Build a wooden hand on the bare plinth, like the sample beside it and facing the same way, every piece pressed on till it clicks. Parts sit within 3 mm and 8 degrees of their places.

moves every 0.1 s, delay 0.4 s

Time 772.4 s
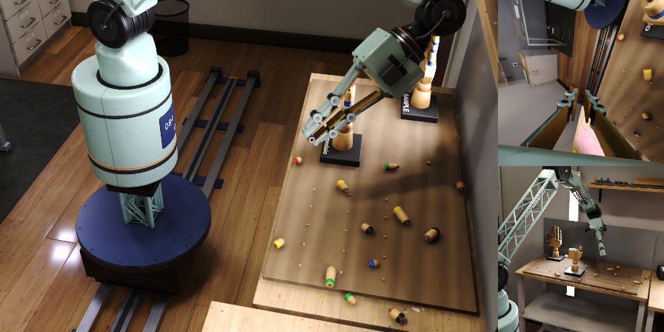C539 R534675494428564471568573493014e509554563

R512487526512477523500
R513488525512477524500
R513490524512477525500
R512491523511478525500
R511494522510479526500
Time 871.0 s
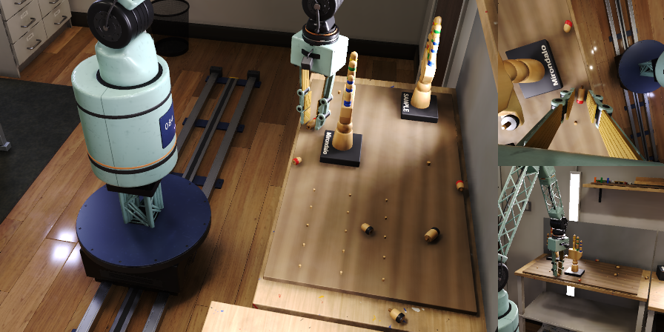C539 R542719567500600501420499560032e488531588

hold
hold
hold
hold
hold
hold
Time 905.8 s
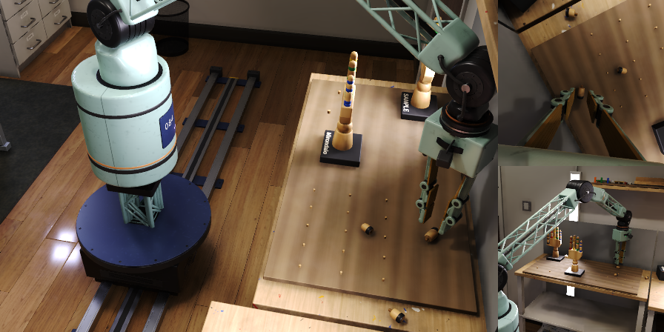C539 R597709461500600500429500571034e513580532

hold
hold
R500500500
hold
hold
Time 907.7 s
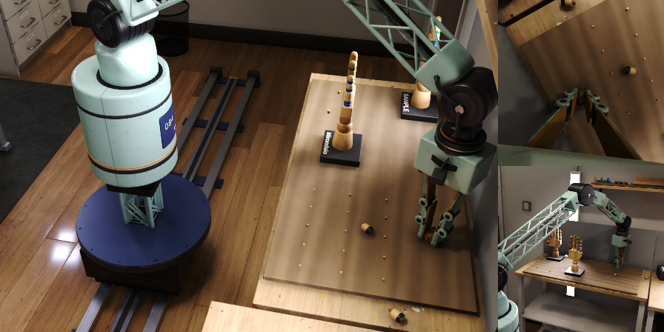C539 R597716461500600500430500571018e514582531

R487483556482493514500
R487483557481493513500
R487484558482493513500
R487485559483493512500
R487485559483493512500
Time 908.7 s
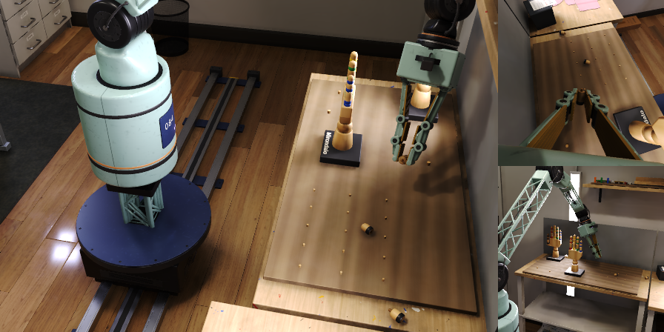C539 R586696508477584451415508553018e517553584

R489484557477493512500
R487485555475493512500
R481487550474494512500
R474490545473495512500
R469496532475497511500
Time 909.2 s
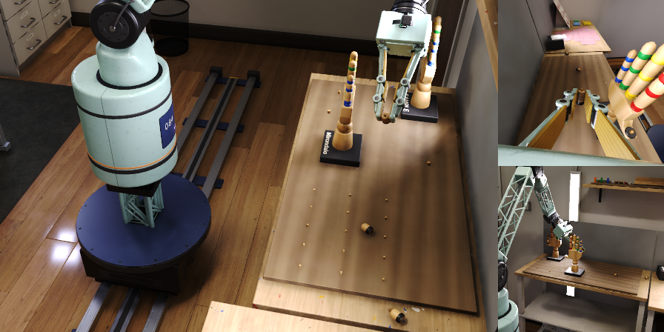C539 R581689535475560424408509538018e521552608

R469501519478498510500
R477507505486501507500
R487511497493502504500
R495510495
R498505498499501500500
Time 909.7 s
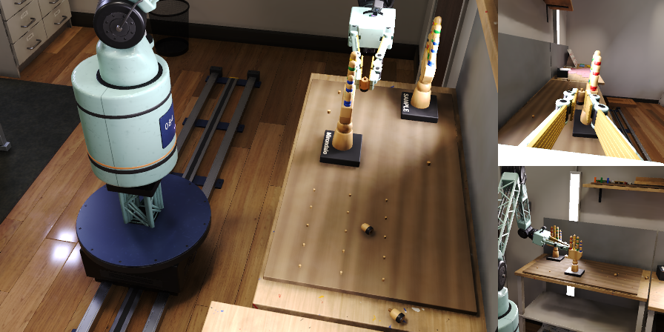C539 R570683559480518404402504521018e531563634

hold
hold
R500501500501500500500
R500503500
R500504500501500500500
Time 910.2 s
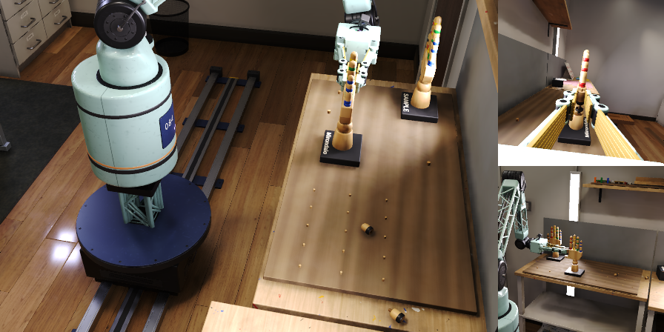C539 R563686559478503403402500522018e539573636

R500505500
R500505500
R500506500
R500506500
R500506500
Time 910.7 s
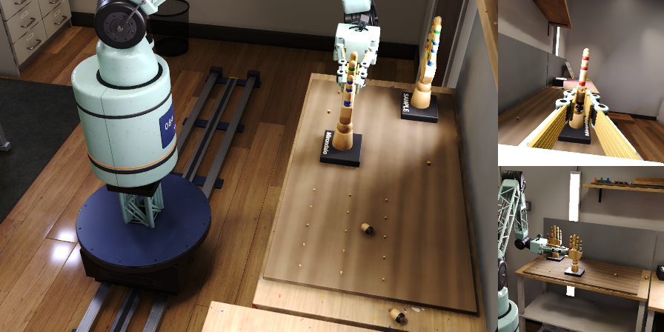C539 R563687559478504402402500522018e539573637

hold
hold
R500502499
R500500499
hold
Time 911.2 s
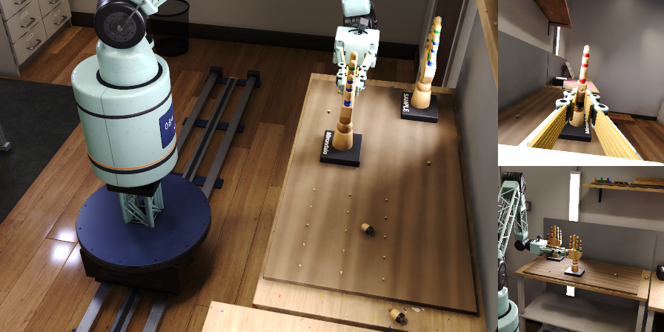C539 R563689560479503402402500522018e541576637

hold
hold
R500501500501500500510
hold
hold
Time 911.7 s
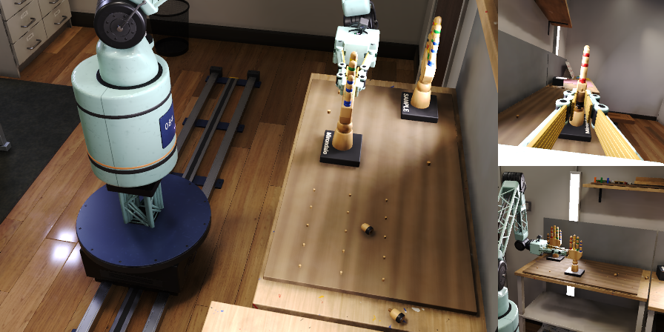C539 R563689560478504402402500522018e540575637

hold
R501499504
R503499511
R507499517502501497500
R512500519504503492500
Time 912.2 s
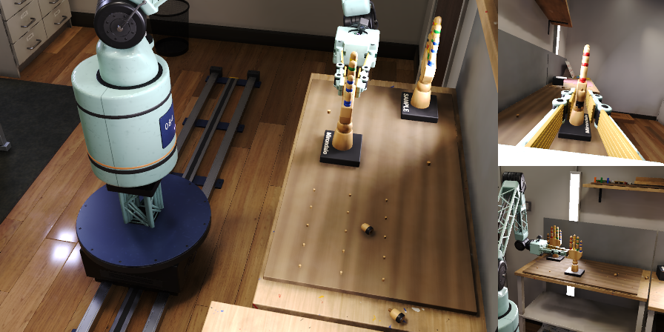C539 R563689560478505402402500522029e540575637

R518501512509506485500
R525503501514509478500
R527503487518512473500
R526504475519514471500
R519504463519515472500
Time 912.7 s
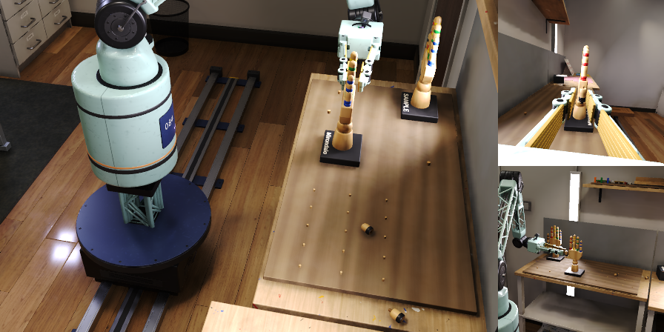C539 R567689566476510403403507524029e539573640

R510506451519515474500
R501507443518516476500
R495508439515516478500
R492509437513516481500
R492508436511517482500
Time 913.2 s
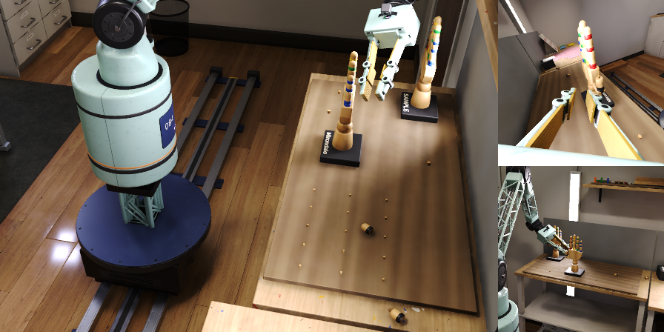C539 R579691555467550420424537554029e530561625

R493508433510518482500
R493507432508518483500
R493507430507518484500
R494509430507519484500
R494509429507519485500
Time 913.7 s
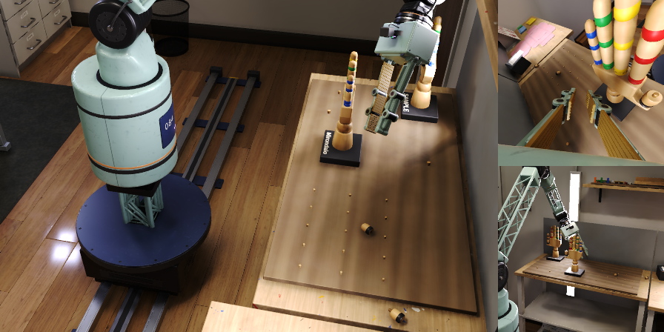C539 R576696524468577445461542582029e519552595

R494509429506519485500
R494510429506519484500
R493509430506520484500
R492509430506520484500
R494510430505519484500
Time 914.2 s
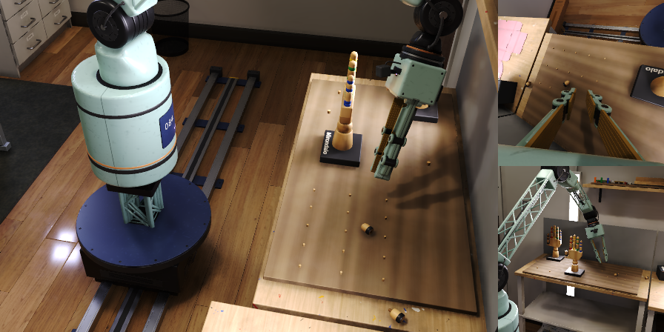C539 R572700488475591467504535594029e510554566

R493511429505519484500
R494512430506519484500
R494513431506519484500
R494513435505517485500
R495514442504515487500
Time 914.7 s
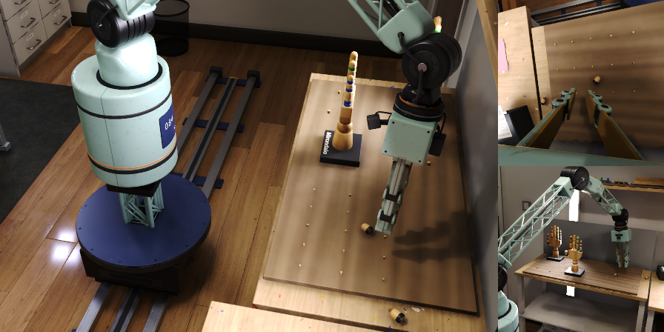C539 R569705448494599487548515586029e499566532

R496511456503512489500
R498508471502508492500
R499504487
R500503496
R499501500498501499500
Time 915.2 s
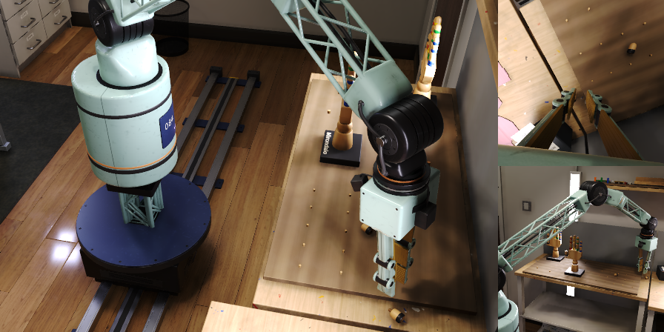C539 R566710419512599497571494570029e492580512

R499501500
hold
R501503501500499500497
R503512500
R504522500
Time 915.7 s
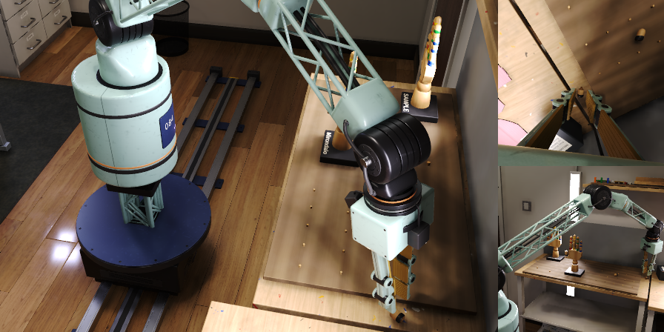C539 R565712414517598497575489566029e488584506

R504523500
R502515500
R501508499
R501508500
R501505500
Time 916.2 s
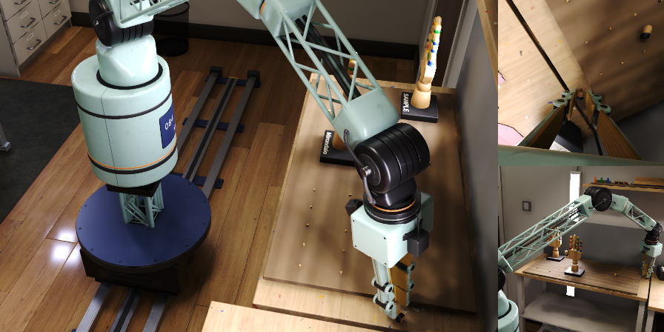C539 R567718414517598497574489566026e490586505

hold
hold
hold
R500500500500500500474
hold
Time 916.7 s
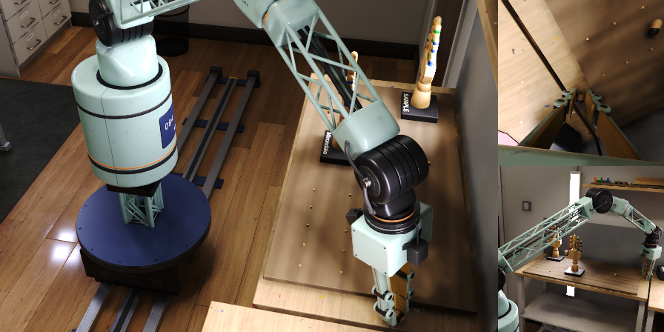C539 R567722414517598497574489566026e491589504

hold
hold
hold
hold
hold
hold
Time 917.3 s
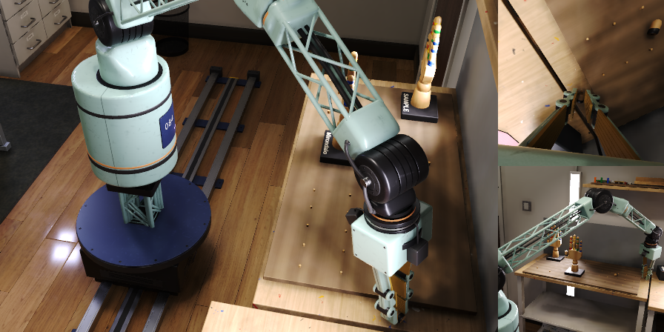C539 R567722414517598497574489566018e491589504

R500488500
R500475500
R500466504499499502500
R500469511499497504500
R501476528497491509500
R502481545495485514500
R504484558492481519500
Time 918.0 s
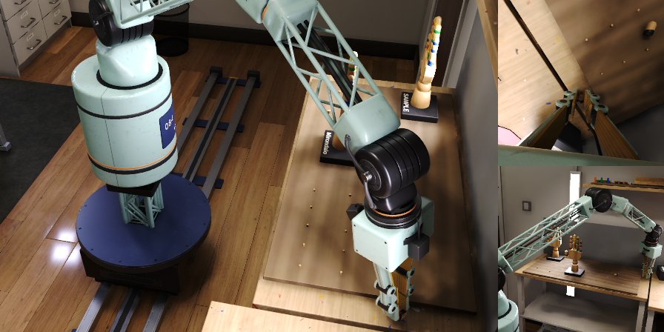C539 R567717414518598496574489566018e490587505

R503484563491480521500
R503484565492479521500
R502484565493479521500
R503485565494480521500
R504486564494480520500
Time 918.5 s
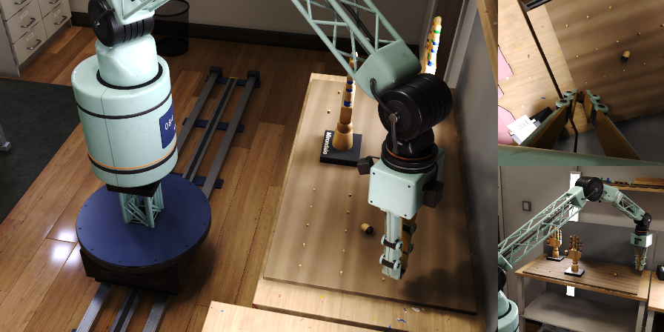C539 R568705431503600491560506580018e495573520

R505486564494480519500
R504486565494480519500
R504486565494480519500
R504486565494480519500
R505485565493481519500
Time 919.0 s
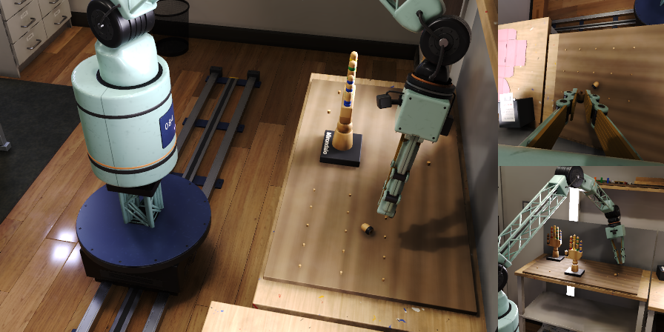C539 R570696467475592470516534593018e508558554

R505484564493481519500
R506485564492480520500
R506485564491480521500
R508484564489481522500
R508483563487481522500
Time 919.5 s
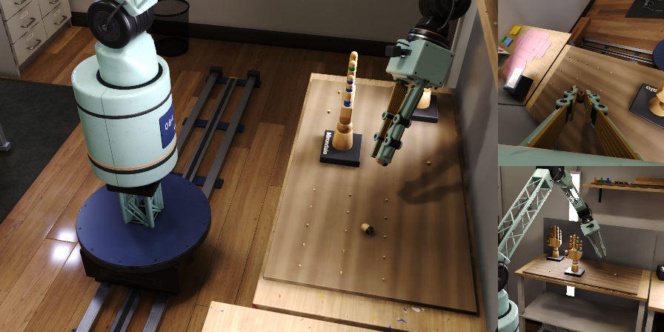C539 R572689497465579450474543586018e514553576

R506484564486482523500
R500485564486481524500
R490488560486482526500
R479489554487483526500
R472495541489487525500
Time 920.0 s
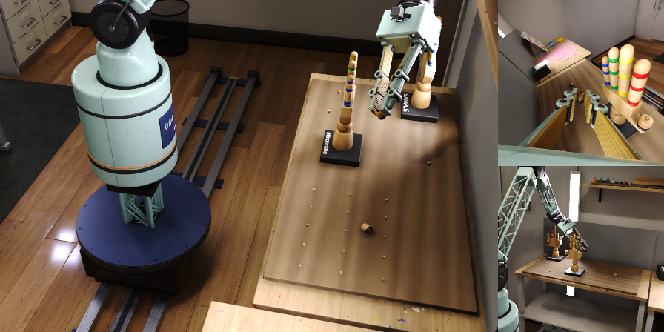C539 R576681530464555424431539561018e522553605

R469500526492492521500
R477508509495497514500
R486511499498500508500
R495510497
hold
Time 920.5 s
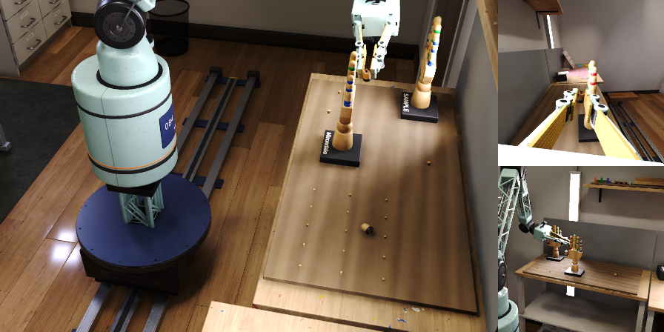C539 R570674559478522405404513525018e525556632

hold
hold
R500502499
R500503499501500500500
R500505500
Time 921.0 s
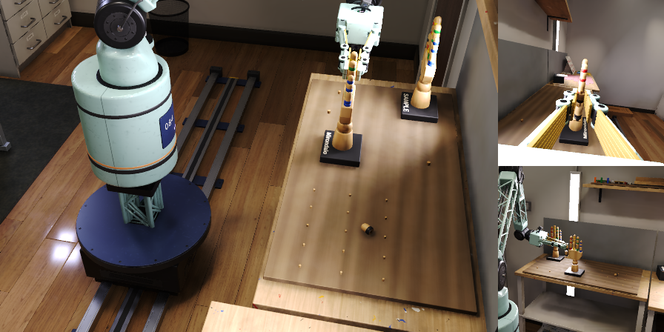C539 R563678561479514403402500522018e528560635

R500505501
R500506500
R500506500
R500506500
R500506500
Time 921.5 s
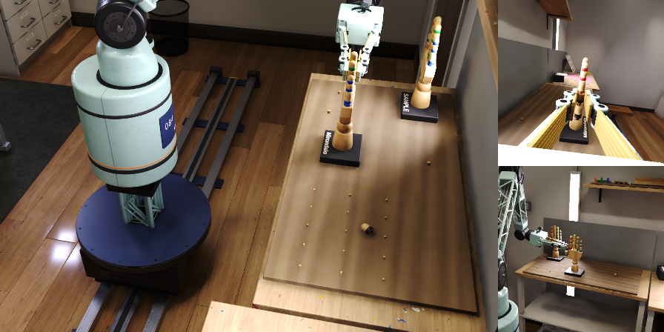C539 R563679561479516404402500522018e529560635

R500506499
hold
R500502499
R500500499
hold
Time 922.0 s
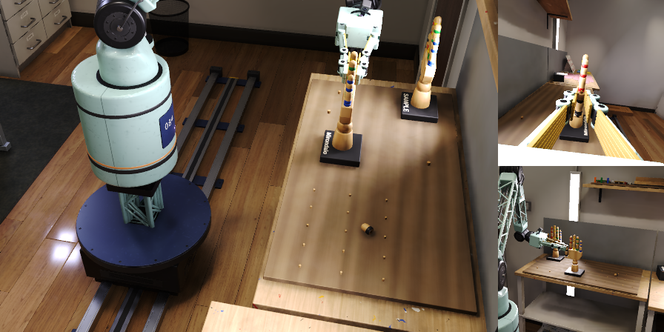C539 R563681561479514403402500522018e530562636

hold
hold
R500501499501500500514
hold
hold
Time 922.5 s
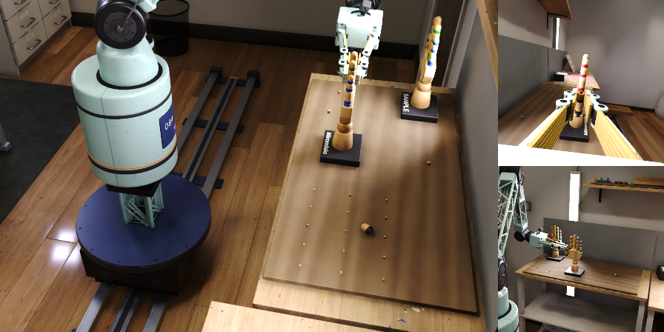C539 R563681561479515404402500522017e530562636

R500499500500500500500
R501499504
R502498511
R507496517501501498500
R514494518502502494500
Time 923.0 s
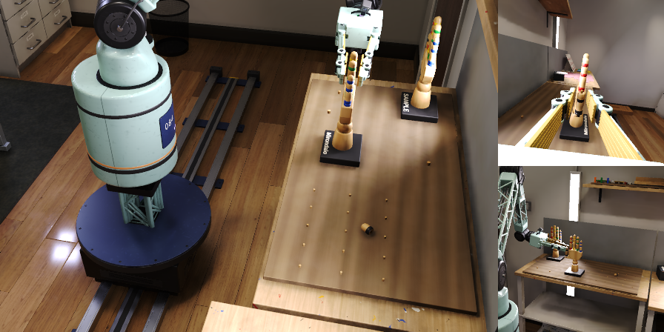C539 R563681560479516404402500522032e530561635

R523493507504506487500
R531493491507510479500
R531496472509514473500
R523501459510517471500
R512509449510519471500
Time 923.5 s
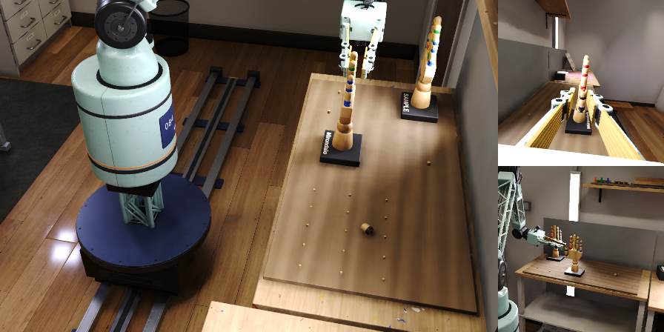C539 R569679567477520405404508525032e528560638

R503516444510521472500
R496520441511522474500
R493521440511524475500
R490520441511525476500
R489520442511524476500
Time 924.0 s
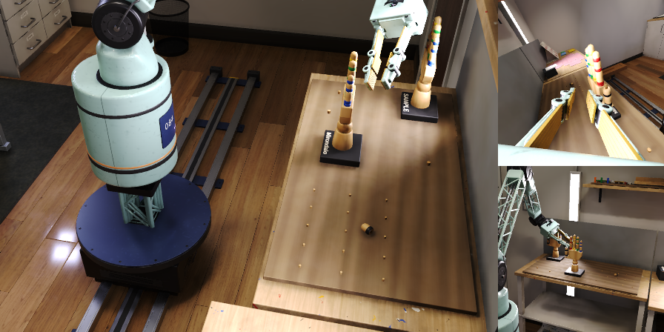C539 R579680549465546419427541555032e526557621

R488519444510524477500
R487519446510524477500
R488520448511525478500
R486518448510525478500
R488519448510525479500
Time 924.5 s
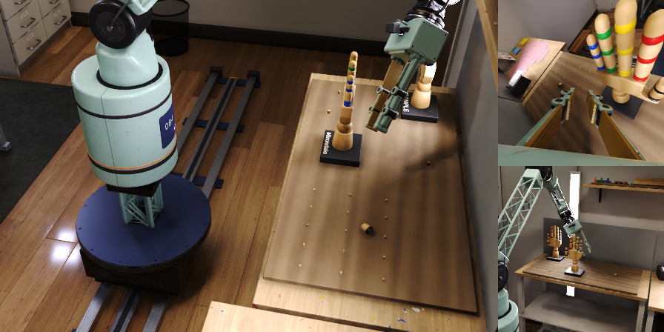C539 R573692516460577451486548587032e518554586

R487519448510525479500
R488519448510526480500
R488517450509525481500
R490515455508523483500
R492511466506518486500
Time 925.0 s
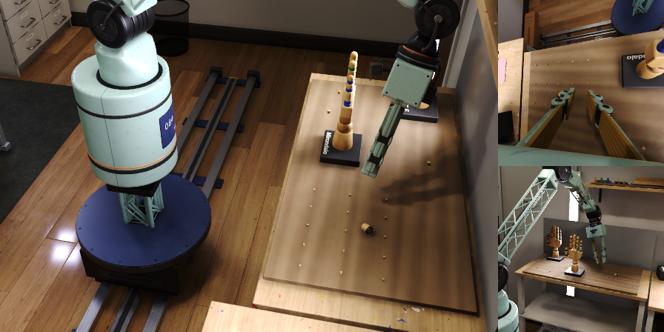C539 R567702490476595482543527586032e505554558

R495508477504512490500
R497504490
R499501497
hold
hold
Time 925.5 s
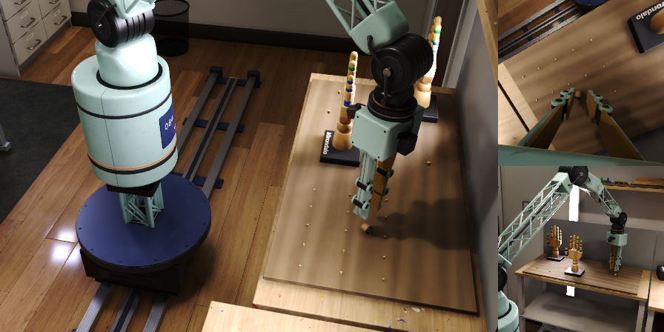C539 R562708470497600500574502567032e495557539

hold
R500500500
R500501500
hold
hold
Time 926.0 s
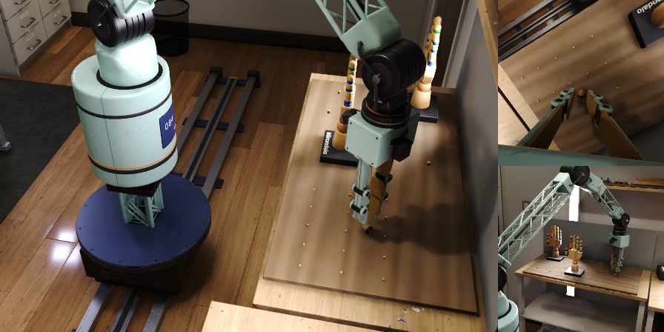C539 R562709468500600500576500565032e493557537

R500500501
hold
hold
R500507500
R500517500
R501524500
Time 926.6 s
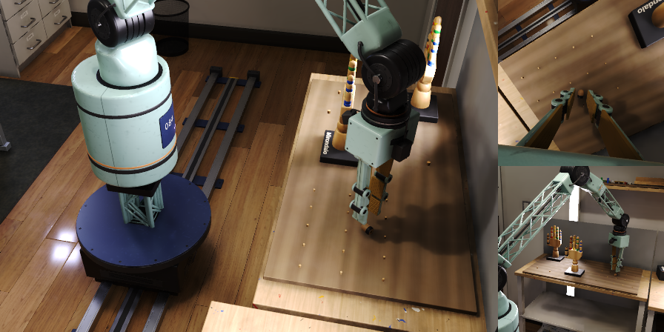C539 R562709469500600500576500565032e493557537

R500523500
R500516500
R500508500
R500501500
hold
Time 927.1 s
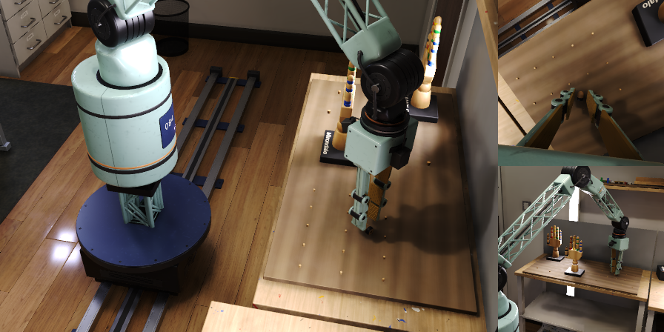C539 R562715469500600500576500565032e495560535

hold
hold
hold
hold
hold
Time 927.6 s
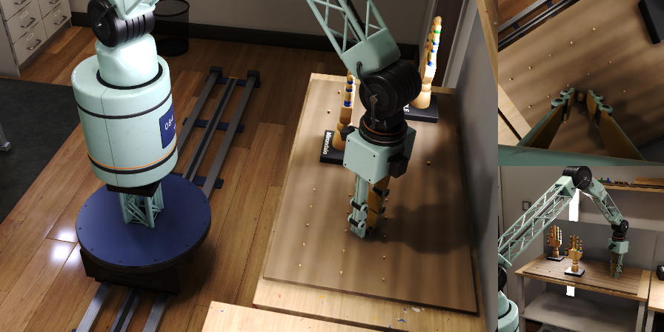C539 R562719469500600500576500565032e496562534

R500499500500500500468
hold
hold
hold
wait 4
R500488500
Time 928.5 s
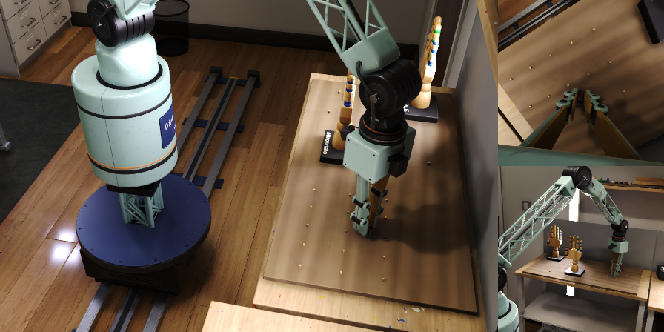C539 R562719469500600500576500565017e496562534

R500475502500499501500
R501467512498494504500
R503471524496487509500
R505474538492480516500
R507476546490474521500
R509476550488472523500
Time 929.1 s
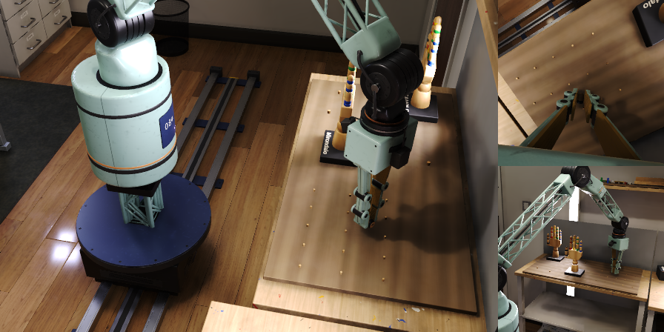C539 R562712469500600499575501566016e494559536

R509476549488473523500
R510477550489474523500
R510478550490474524500
R510477551490474524500
R510477552490474524500
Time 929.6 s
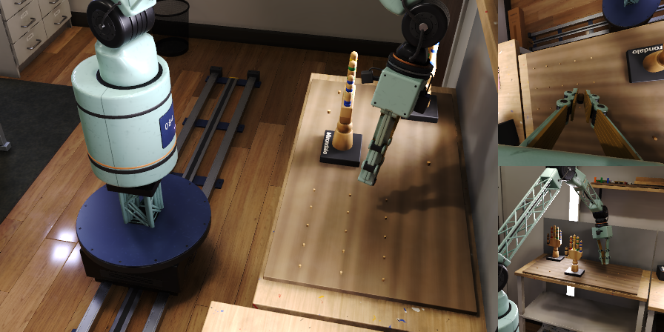C539 R565699490476595479538529588016e503552557

R509476553489475525500
R510476553489475526500
R510477552488476527500
R510476552487477527500
R508478550486478528500
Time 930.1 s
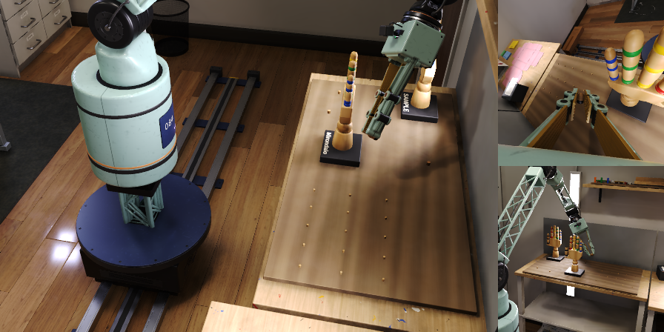C539 R571687517459575447479549585016e515551585

R504479549485479528500
R496483546485480529500
R487486543485482530500
R478491534487485529500
R472496524489490526500
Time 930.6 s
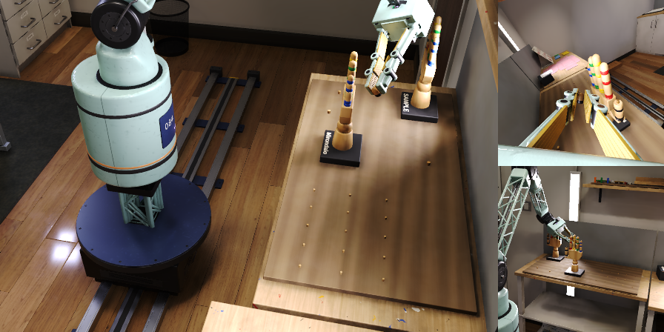C539 R575674543462541417426541554016e524555613

R475503511493494519500
R484510500496498511500
R492511496499501505500
R497506497500502502500
R499501500
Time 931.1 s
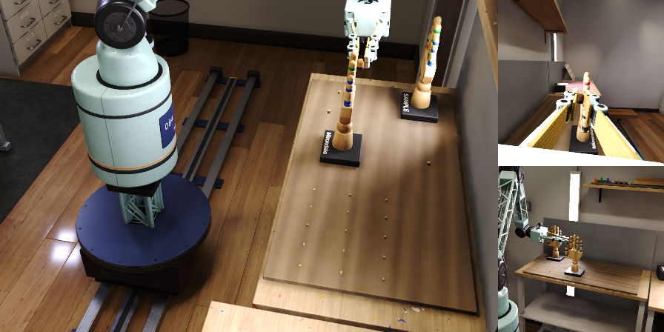C539 R565669561480505402402504520016e529560636

hold
hold
R500501500
R500503500501500500500
R500504500
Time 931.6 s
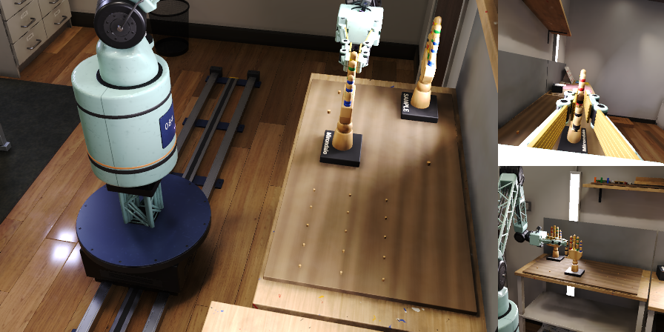C539 R563672560478503402402500522016e531563636

R500505500
R500506500
R500506500
R500507500
R500509500
hold
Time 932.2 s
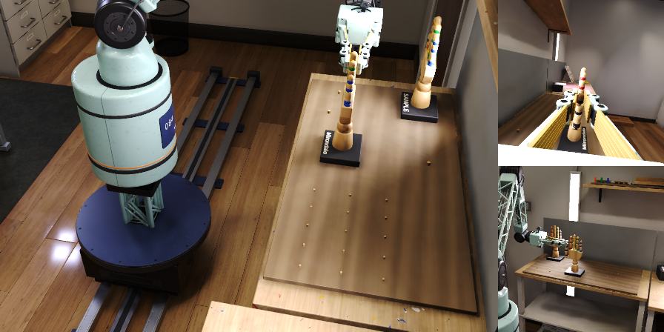C539 R563674560478503402402500522016e532564636

hold
R500503499
R500501499
R500500499
hold
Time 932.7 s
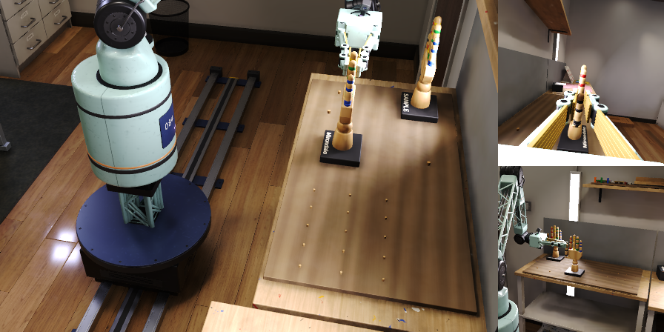C539 R563675560478502402402500522016e533566636

hold
R500501500500500500523
hold
hold
hold
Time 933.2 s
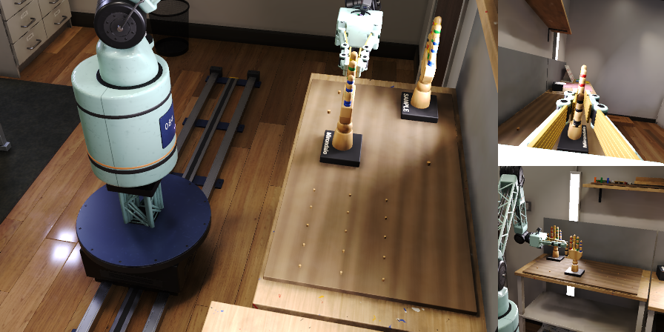C539 R563675560478504402402500522016e533565636

hold
R501500505
R503499512
R505497523
R507493531
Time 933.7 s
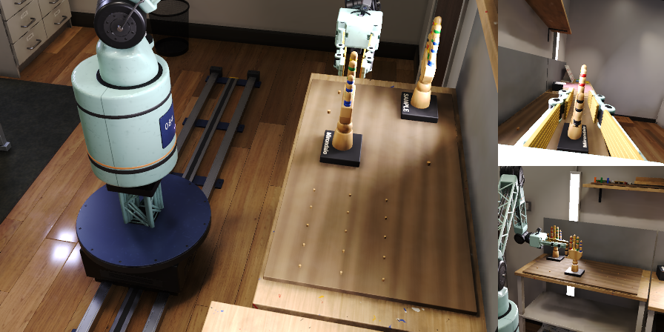C539 R563675560478504402402500522040e533565636

R508484537
R507475538
R506473532
R505479523
R503488512
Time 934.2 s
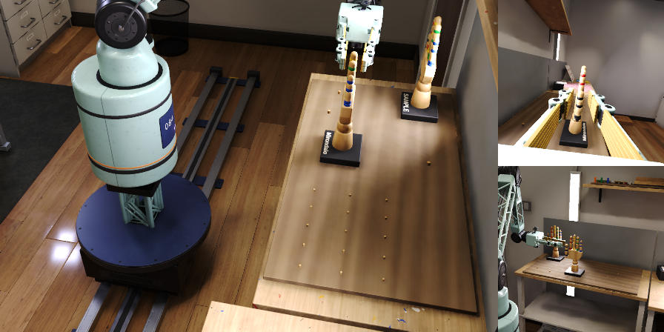C539 R565674569479504402402500521039e532565642

hold
hold
hold
hold
hold
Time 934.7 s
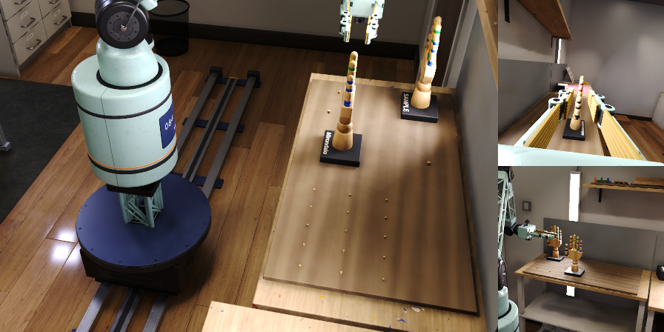C539 R568663583478504402402500522039e525560650

hold
hold
hold
hold
hold
